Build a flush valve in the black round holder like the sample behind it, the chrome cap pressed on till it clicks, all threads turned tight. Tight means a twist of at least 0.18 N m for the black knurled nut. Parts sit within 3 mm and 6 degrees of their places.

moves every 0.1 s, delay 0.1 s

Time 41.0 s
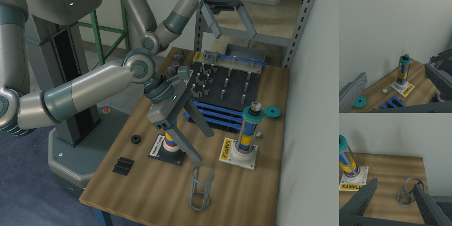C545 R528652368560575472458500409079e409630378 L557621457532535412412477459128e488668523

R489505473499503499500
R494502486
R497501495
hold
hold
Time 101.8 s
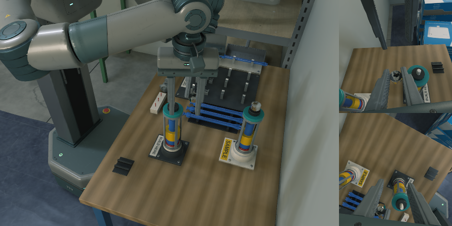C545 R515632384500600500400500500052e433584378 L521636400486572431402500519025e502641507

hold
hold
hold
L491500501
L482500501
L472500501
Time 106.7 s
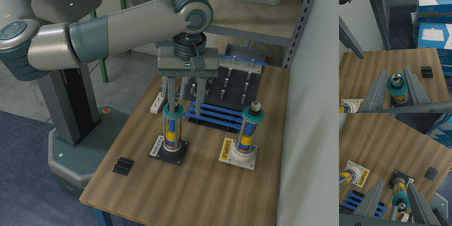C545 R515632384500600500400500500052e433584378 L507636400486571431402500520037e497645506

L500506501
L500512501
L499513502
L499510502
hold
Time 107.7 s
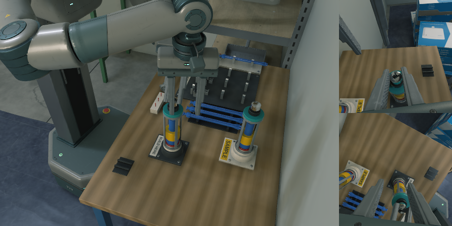C545 R515632384500600500400500500052e433584378 L507640400486571431402500520025e496647507

hold
L499499501500500500493
L499496501
L499495501500500500504
L499495501
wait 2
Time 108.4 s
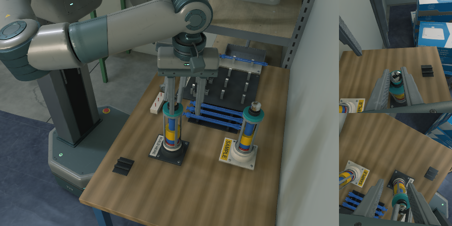C545 R515632384500600500400500500052e433584378 L507639400486572432402500520025e496646507

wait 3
L500503502
L500506501500500500531
hold
L499503501
hold
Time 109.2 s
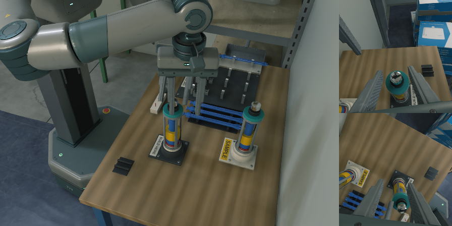C545 R515632384500600500400500500052e433584378 L507640400486572432402500520056e496647507

L500500502
L503492502e507494500
L508483503
L516478503
L525477504
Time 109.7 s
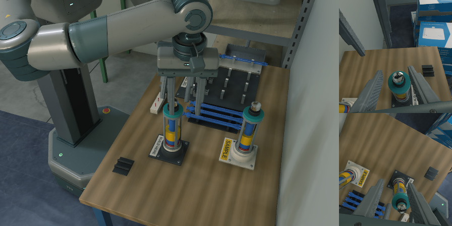C545 R515632384500600500400500500052e433584378 L509637400486572432402500520056e498645507

L536479506
L545480508
L550483509
L550486508
L542490507
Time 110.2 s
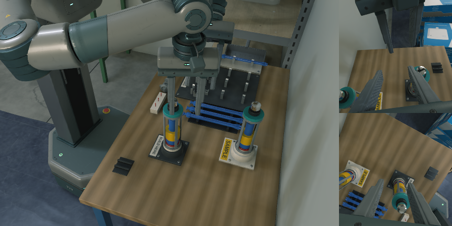C545 R515632384500600500400500500052e433584378 L528628403486572432402499520056e507635507

L531493505
L517497504499499499500
hold
hold
hold
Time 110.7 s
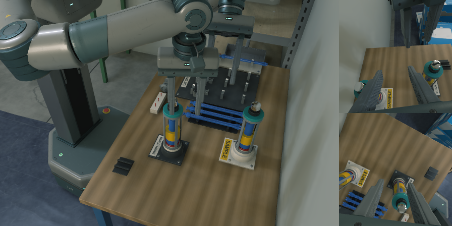C545 R515632384500600500400500500052e433584378 L538625405486571431402500520056e513629509

hold
hold
hold
hold
hold
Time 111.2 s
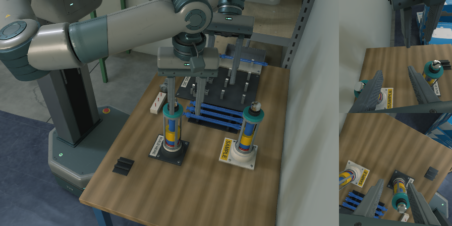C545 R515632384500600500400500500052e433584378 L538625405487571431402500519056e513629509

hold
hold
hold
hold
hold
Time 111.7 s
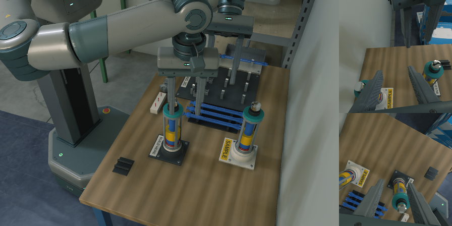C545 R515632384500600500400500500052e433584378 L538625405487571431402500519056e513629509

done
